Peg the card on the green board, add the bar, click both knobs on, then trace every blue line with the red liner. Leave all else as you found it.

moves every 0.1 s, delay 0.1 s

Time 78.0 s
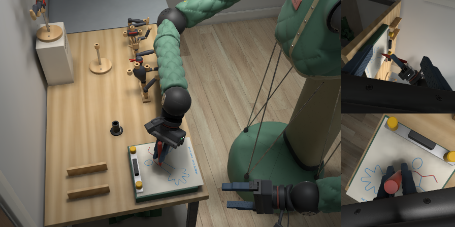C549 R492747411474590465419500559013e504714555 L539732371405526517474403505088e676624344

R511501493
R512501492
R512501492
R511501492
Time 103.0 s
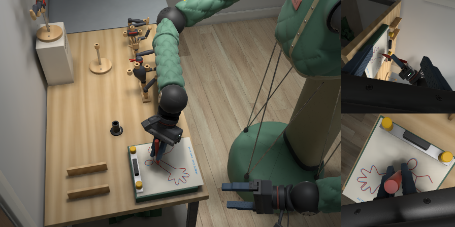C549 R489747414475590465419500559013e503714559 L539732371405526517474403504088e676624344

R503494519
R503497531
R504498537
R503501534
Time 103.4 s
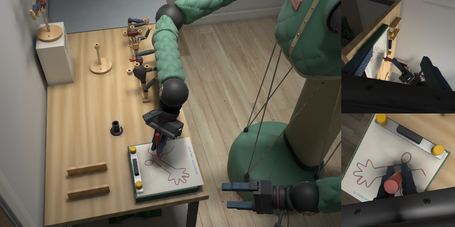C549 R490746421474590465419500559013e502714566 L539732371405526517474403505088e676624344

R503502524
R502503512
R501502504
R501501501
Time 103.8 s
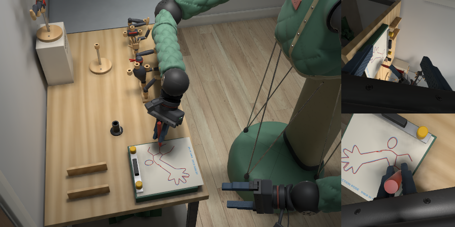C549 R490747432474590465419500559013e501716576 L539732371405526517474403505088e676624344

R502501501
R504501503
R507501506
R509501507
